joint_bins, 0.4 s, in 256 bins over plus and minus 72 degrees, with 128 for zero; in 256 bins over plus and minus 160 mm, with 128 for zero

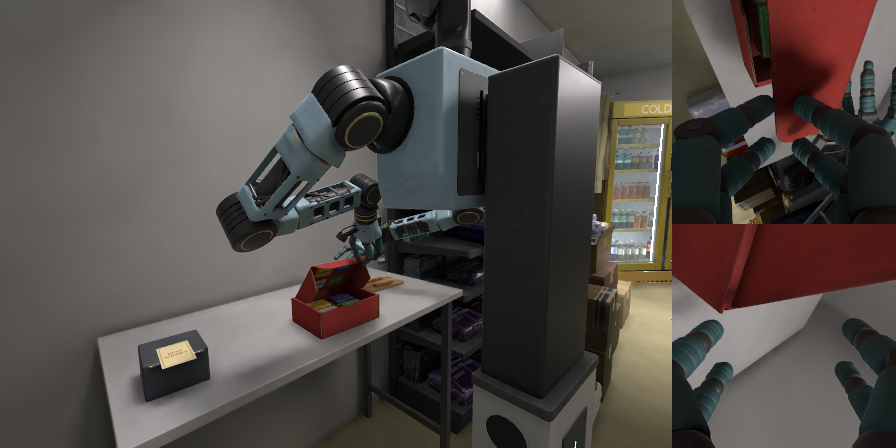R joints 37 33 -51 64 -64 61 59, 522 -94 128, 7 88 -48, -44 45 77, 84, tips 18 -51 132, 19 49 132, -19 49 132, -19 -50 132. L joints 47 25 -81 127 29 -84 -92, 351 -49 206, 38 -34 -86, 92 -1 40, 12, tips 18 14 131, 19 -14 131, -19 -14 131, -19 14 131. Torso joints 828. Base. Camera -292 536 398, 80 -59 -11, -60 -80 -3

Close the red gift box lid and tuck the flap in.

129 120 126 122 126 125 127 205 128 128 128 128 128 128 128 128 128 128 128 128 128 128 128 128 128 128 128 23 129 128 127 128 128 128 128 128 128 128 128 128 128 128 128 128
